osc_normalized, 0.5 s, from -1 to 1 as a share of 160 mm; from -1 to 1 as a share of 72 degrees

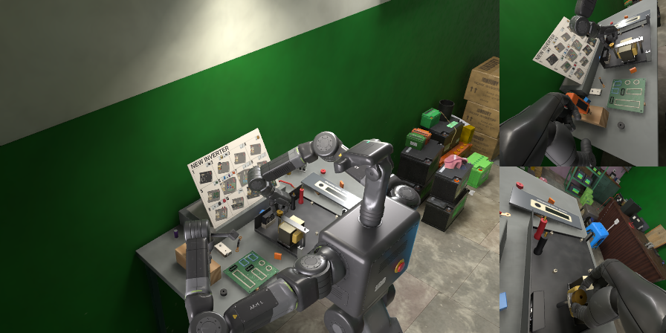R 480 -154 117, 1 0 -100, -56 -83 -1, 10, tips 16 29 124, 16 64 126, 7 45 62, -10 43 56, -22 42 51. L 375 297 272, 0 0 -100, -70 71 0, 20, tips 17 -22 107, 17 -72 108, 6 -43 74, -10 -40 66, -21 -39 59. Base. Camera -497 940 1375, 59 -56 -57, -69 -72 -1

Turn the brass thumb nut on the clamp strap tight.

[-0.002, -0.003, -0.002, -0.001, 0.002, 0.224, 0.70, -0.013, -0.109, 0.027, -0.015, 0.118, 0.034, 0.000, 0.000, 0.000, 0.000, 0.000, 0.000, 0.000, 0.000, 0.000, 0.000, 0.003, -0.001, 0.000, 0.000, 0.000, 0.56, 0.000, 0.000, 0.000, 0.000, 0.000, 0.000, 0.000, 0.000, 0.000, 0.000, 0.000, 0.000, 0.000, 0.000, 0.000, 0.000, 0.000, 0.000]
